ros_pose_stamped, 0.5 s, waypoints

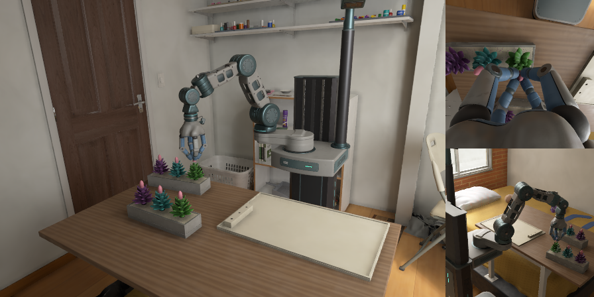R 455 -324 164, 0 0 -100, 60 80 0, 11, tips 0 -15 157, 15 0 157, 0 15 157, -14 0 158. Base. Camera 1450 539 601, -78 -55 -30, -57 82 -4
pose: {position: {x: 0.4546, y: -0.3243, z: 0.1643}, orientation: {x: -0.316, y: -0.949, z: -0.001, w: 0.002}}
gripper: {position: 0.0110}
thumb: {thumb_x: 0.0000, thumb_y: -0.0153, thumb_z: 0.1567}
index: {index_x: 0.0153, index_y: 0.0000, index_z: 0.1573}
middle: {middle_x: 0.0000, middle_y: 0.0147, middle_z: 0.1575}
ring: {ring_x: -0.0143, ring_y: 0.0000, ring_z: 0.1577}
base: {forward: 0.0000, left: 0.0000, turn_left: 0.000}

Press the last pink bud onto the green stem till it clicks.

pose: {position: {x: 0.4543, y: -0.3260, z: 0.1616}, orientation: {x: -0.317, y: -0.949, z: 0.002, w: 0.000}}
gripper: {position: 0.0000}
thumb: {thumb_x: 0.0000, thumb_y: -0.0126, thumb_z: 0.1559}
index: {index_x: 0.0093, index_y: 0.0000, index_z: 0.1543}
middle: {middle_x: 0.0000, middle_y: 0.0086, middle_z: 0.1547}
ring: {ring_x: -0.0070, ring_y: 0.0000, ring_z: 0.1538}
